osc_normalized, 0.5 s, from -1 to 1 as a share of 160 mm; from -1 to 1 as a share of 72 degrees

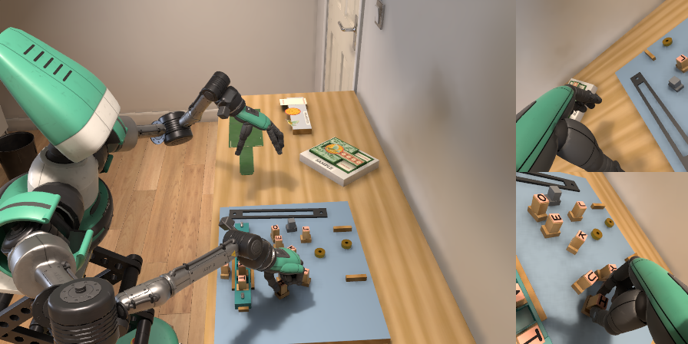R 570 -170 56, 0 0 -100, 86 51 0, 4, tips 15 33 124, 16 62 125, 6 43 71, -10 40 63, -21 40 57. L 537 212 187, 0 0 -100, -100 0 0, 96, tips 15 12 123, 21 -106 124, 4 -106 125, -13 -107 122, -28 -104 102. Base. Camera 511 -934 899, 2 83 -56, 100 -4 -3

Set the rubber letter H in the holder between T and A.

[-0.213, 0.089, 0.336, 0.003, -0.002, -0.156, 1.00, -0.001, 0.008, 0.001, -0.003, -0.011, 0.001, 0.001, 0.001, -0.027, 0.001, 0.000, -0.025, -0.003, -0.001, -0.010, 0.000, 0.000, 0.000, 0.000, 0.000, 0.000, -1.00, 0.000, 0.000, 0.000, 0.000, 0.000, 0.000, 0.000, 0.000, 0.000, 0.000, 0.000, 0.000, 0.000, 0.000, 0.000, 0.000, 0.000, 0.000]
